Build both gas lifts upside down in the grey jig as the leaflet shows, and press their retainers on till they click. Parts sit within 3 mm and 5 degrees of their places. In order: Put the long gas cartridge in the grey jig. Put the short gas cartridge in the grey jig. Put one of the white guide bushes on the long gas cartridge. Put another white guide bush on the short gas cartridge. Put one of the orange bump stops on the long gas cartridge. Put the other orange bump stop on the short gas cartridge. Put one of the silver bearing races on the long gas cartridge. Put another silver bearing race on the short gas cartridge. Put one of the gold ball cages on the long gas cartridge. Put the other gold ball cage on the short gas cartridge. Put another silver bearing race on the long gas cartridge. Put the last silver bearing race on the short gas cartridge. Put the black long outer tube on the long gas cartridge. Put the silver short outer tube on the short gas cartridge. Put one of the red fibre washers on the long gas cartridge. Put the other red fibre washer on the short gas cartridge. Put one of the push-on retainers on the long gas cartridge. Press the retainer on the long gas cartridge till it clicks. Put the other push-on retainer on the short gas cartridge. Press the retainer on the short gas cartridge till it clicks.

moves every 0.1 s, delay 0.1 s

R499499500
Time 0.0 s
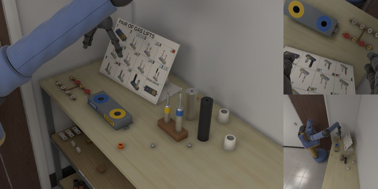C535 R455717650500600500414500552152t500408677i515590678m485590678e479608546

B501498495
R498498499 B503493482
B507485465
B509479450
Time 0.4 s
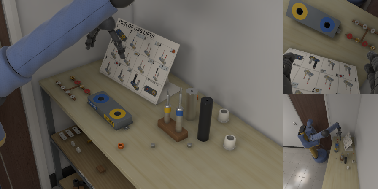C535 R463716642501600500417501556152t500408677i515590678m485590678e482608537

B511474438
B512471432
B512471432
B511474438
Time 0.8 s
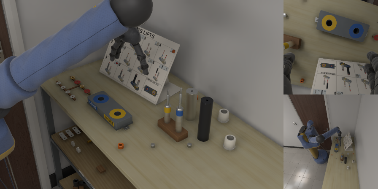C535 R493717608500600500429500571152t500408677i515590678m485590678e491608501

B509478448
R497498502 B507484462
B503492480
hold
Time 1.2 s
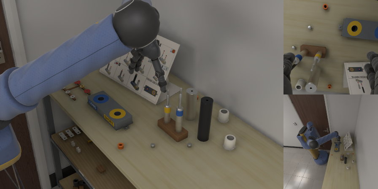C535 R506717585500600500438500578152t500408677i515590678m485590678e493608480

hold
hold
hold
R506494496500493500500t500501500i500499500m500499500
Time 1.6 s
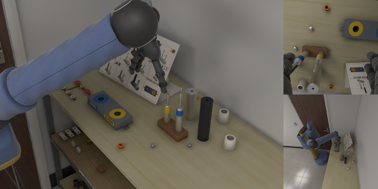C535 R506717585500600500438500578152t500408677i515590678m485590678e493608479

R511487495500486500500t500510500i500490500m500490500
R513486494500482500500t500512500i500488500m500488500
R513489494500481500500t500511499i500489499m500489499
R513491494500481499500t500508499i500490499m500490499e496496496
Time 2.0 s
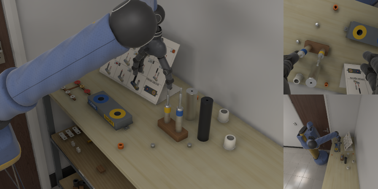C535 R511712583500600500421500561135t500420677i515578678m485578678e491606478

R513491494500481499500t500507500i500489500m500489500e496495497
R512491494500481499500t500506500i500488500m500488500e497496498
R511493494500481500500t500506500i500488500m500488500e498497498
R511493495500481500500t500507500i500488500m500488500
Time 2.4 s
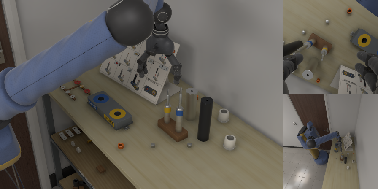C535 R517710580500600500407500537113t500429677i515564678m485564678e489604476

R511493495500481499500t500508500i500488500m500488500
R511493495500481499500t500508500i500488500m500488500
R511493495500481499500t500509500i500488500m500488500
R511494495500481500500t500509500i500488500m500488500
